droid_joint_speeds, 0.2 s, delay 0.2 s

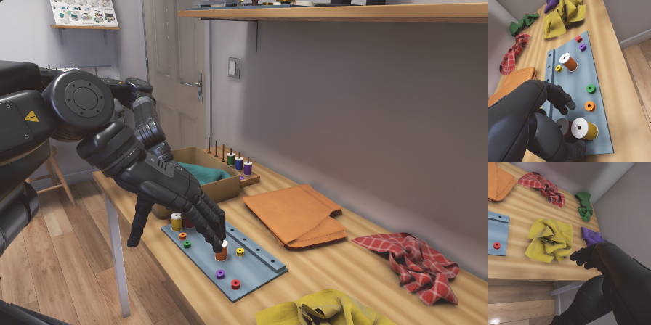R joints 119 80 -101 126 75 -73 48, 421 -327 270, 0 0 -100, 100 0 0, 96, tips 15 -12 123, 21 106 124, 4 106 125, -13 107 122, -28 104 102. L joints 78 49 -97 126 43 -53 49, 394 87 76, 0 0 -100, -76 65 0, 49, tips 15 -15 124, 24 -78 125, 6 -79 126, -10 -40 66, -21 -39 59. Torso joints 270. Base. Camera 456 -741 559, 14 91 -38, 99 -14 3

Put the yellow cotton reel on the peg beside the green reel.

[0.00, 0.00, 0.00, 0.00, 0.00, 0.00, 0.00, 0.00, 0.000, 0.000, 0.000, 0.000, 0.000, 0.000, 0.000, 0.000, 0.000, 0.000, 0.000, 0.000, 0.000, 0.000, 0.000, -0.19, -0.02, -0.04, -0.11, -0.21, 0.10, 0.02, 0.61, 0.000, 0.000, 0.000, 0.000, 0.000, 0.000, 0.000, 0.005, 0.000, 0.000, 0.000, 0.000, 0.000, 0.000, 0.000, 0.000, 0.000, 0.000, 0.00]
